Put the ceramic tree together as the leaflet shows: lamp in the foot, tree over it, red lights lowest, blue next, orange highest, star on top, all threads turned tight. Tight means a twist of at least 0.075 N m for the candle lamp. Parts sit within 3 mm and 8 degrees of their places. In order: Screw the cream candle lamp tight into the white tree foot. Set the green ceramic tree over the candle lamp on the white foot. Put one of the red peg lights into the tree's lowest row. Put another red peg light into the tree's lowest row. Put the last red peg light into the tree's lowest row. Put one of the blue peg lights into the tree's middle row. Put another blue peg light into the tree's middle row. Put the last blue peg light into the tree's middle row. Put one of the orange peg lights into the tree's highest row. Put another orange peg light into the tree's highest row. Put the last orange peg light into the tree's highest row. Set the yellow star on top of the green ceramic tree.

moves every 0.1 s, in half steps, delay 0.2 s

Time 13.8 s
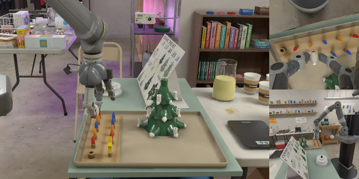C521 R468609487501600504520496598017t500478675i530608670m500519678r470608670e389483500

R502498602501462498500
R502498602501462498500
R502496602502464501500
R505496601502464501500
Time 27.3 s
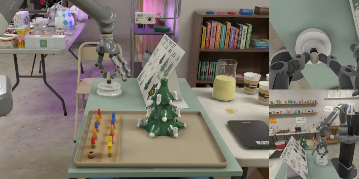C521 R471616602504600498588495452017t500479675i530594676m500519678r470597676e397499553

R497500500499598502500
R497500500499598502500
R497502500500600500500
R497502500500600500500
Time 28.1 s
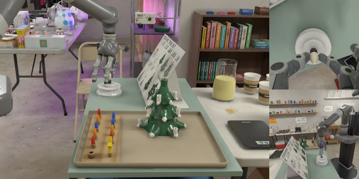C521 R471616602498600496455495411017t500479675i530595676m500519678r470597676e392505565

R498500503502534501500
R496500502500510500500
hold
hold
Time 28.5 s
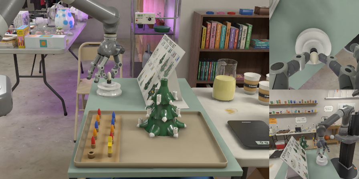C521 R471616602497600497424496435017t500479675i530595676m500519678r470597676e390507569

Rt500503499m500494498
Rt500501500m500500501
Rt500499500m500502500
Rt500497500m500503500
Rt500496499m500504499
Rt500495500i500509496m500505500r500508496
R501500498i500517491r500516491
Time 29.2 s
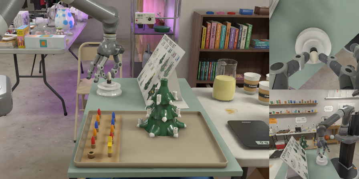C521 R470616602497600497424496435021t500477676i530595676m500521678r470597676e389507569

Ri500517491r500521487
Ri500516489r500517488
Ri500514490r500512490
R500500497500486500500i500512491
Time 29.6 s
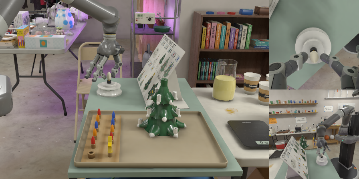C521 R470616602497600497424496435029t500473676i530608669m500525678r470611668e389507569

R500500497500462500500r500505495
R500498500500436500500i500503497
R499498502500414500500i500502498
R499498502500404500500
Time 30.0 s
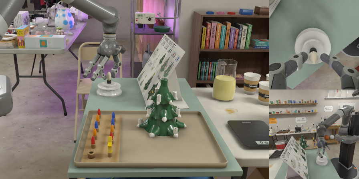C521 R470616602497600497434496425030t500472676i530623659m500526678r470622659e390506568

R498500499500402500500
R498500499500402500500
R498500499500402500500
R500500500500402500500
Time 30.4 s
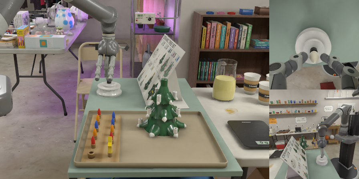C521 R470616602500600495499495400030t500472676i530624657m500526678r470624657e393503562

R500500500500400500500
R500500497500400500500
R500498497500402500500
R498498499500402500500
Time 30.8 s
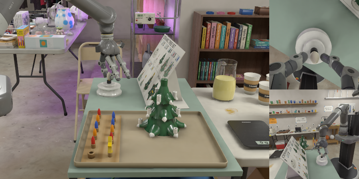C521 R470616602503600496569495428030t500472676i530624657m500526678r470624657e395500556

R500500500500402500500
R501500498502402501500
R501500498502402501500
R501498498500402500500
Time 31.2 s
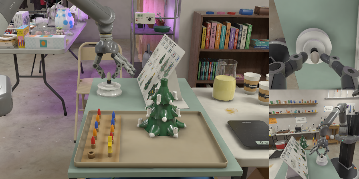C521 R470616602505600500600495497030t500472676i530624657m500526678r470624657e399498550

R500498500500402500500
R501500498500400500500
R501500498500400500500
R500500500500402500500
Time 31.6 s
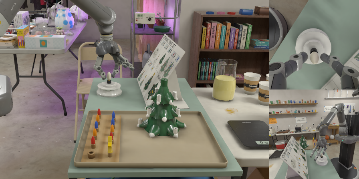C521 R470616602504600503574495568030t500472676i530624657m500526678r470624657e403497543

R500500500500402500500
R501500498500402500500
R501500498500402500500
R502500501500410500500
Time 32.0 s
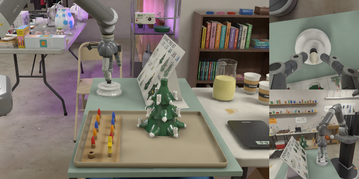C521 R470616602501600505515495599030t500472676i530624657m500526678r470624657e408498538

R502500501500426500500
R500500500500452500500
R500500500499480502500
R500500500
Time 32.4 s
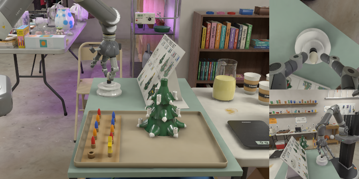C521 R470616602497600504441495580030t500472676i530624657m500526678r470624657e413500535

hold
hold
Rt500505500m500495500
hold
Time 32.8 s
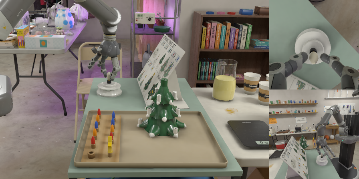C521 R470616602496600504434495575030t500472676i530624657m500526678r470624657e414501535

Rm500495500
Rt500505500m500495500
Rt500500501m500495500
Rt500499500m500495500
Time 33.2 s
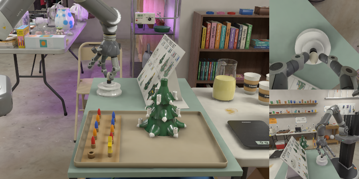C521 R470616602496600504434495575020t500477676i530624657m500520678r470624657e414501535

Rt500502499i500499501m500497499r500500501
Rt500506498i500495504m500493497r500497503
Rt500510497i500493506m500489495r500493506
Rt500509497i500493506r500493506
R500500500500514500500t500509497i500492506m500489496r500492506
R500502500500538500500i500492506r500492506
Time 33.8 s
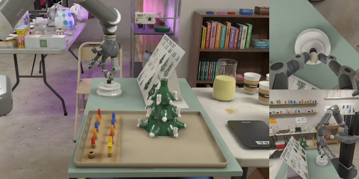C521 R470616602496600504434495575017t500477676i530621660m500518678r470622659e414501535

R499502502500564500500i500492506r500492506
R499502502500586500500i500492505r500492505
R499502502500596500500i500492505r500492505
R500500500500598500500i500492505r500492505
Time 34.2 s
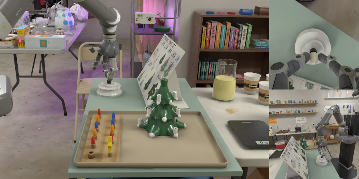C521 R470616602497600504458495590017t500478676i530612667m500518678r470613666e412500536

R498502499500600500500i500492504r500492505
R498502499500600500500r500492504
R497500500500598500500
R499502502500598500500t500507498i500495502m500488496
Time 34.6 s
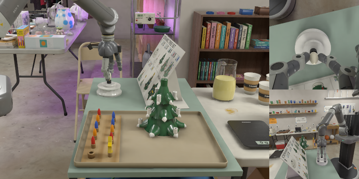C521 R470616602501600505523495597017t500478676i530604672m500518678r470605672e407498540

R497502500500600500500r500496502
R497500500500600500500
R497502500499598502500
R498502499499598502500e479508537
